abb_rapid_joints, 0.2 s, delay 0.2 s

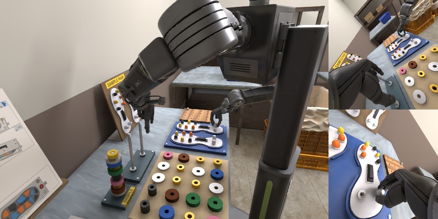R joints -34 26 -34 124 -33 -62 64, 240 -145 44, 0 1 -100, 98 -19 0, 13, tips 13 25 105, 20 51 106, 5 51 105, -8 36 47, -18 35 42. L joints 72 113 -105 133 108 -36 -59, 263 341 238, 0 0 -100, -54 84 0, 38, tips 13 -5 104, 12 -73 105, 5 -36 63, -9 -33 55, -18 -33 50. Torso joints 876. Base. Camera -195 779 572, 61 -69 -40, -76 -65 -3
T_ROB_R: MoveAbsJ [-34.4,26.4,-33.9,124.4,-33.4,-61.5,63.5], vmax, fine, tool0;
T_ROB_R: g_MoveTo 12.9;
T_ROB_R: Set_thumb [12.6,25.0,104.6];
T_ROB_R: Set_index [20.3,50.5,105.8];
T_ROB_R: Set_middle [5.4,50.6,105.5];
T_ROB_R: Set_ring [-8.5,36.3,46.8];
T_ROB_R: Set_little [-18.4,35.5,42.4];
T_ROB_L: MoveAbsJ [72.5,113.4,-105.5,133.0,108.1,-36.0,-58.9], vmax, fine, tool0;
T_ROB_L: g_MoveTo 37.7;
T_ROB_L: Set_thumb [12.6,-4.6,104.3];
T_ROB_L: Set_index [12.4,-73.5,105.2];
T_ROB_L: Set_middle [5.5,-36.2,62.6];
T_ROB_L: Set_ring [-8.8,-33.4,55.2];
T_ROB_L: Set_little [-18.3,-32.6,49.9];
Set_torso [875.8];
Set_base [0.0,0.0,0.0];

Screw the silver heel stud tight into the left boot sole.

T_ROB_R: MoveAbsJ [-35.7,19.8,-32.5,123.4,-39.4,-66.8,69.3], vmax, fine, tool0;
T_ROB_R: g_MoveTo 19.6;
T_ROB_R: Set_thumb [11.6,21.2,104.6];
T_ROB_R: Set_index [19.4,53.2,106.1];
T_ROB_R: Set_middle [5.5,54.6,105.9];
T_ROB_R: Set_ring [-8.6,36.6,46.7];
T_ROB_R: Set_little [-18.1,35.5,42.3];
T_ROB_L: MoveAbsJ [72.4,113.3,-105.5,133.1,107.8,-35.8,-58.6], vmax, fine, tool0;
T_ROB_L: g_MoveTo 37.5;
T_ROB_L: Set_thumb [12.2,-3.9,104.3];
T_ROB_L: Set_index [12.2,-74.2,105.3];
T_ROB_L: Set_middle [5.5,-36.2,62.7];
T_ROB_L: Set_ring [-8.8,-33.4,55.3];
T_ROB_L: Set_little [-18.1,-32.6,50.0];
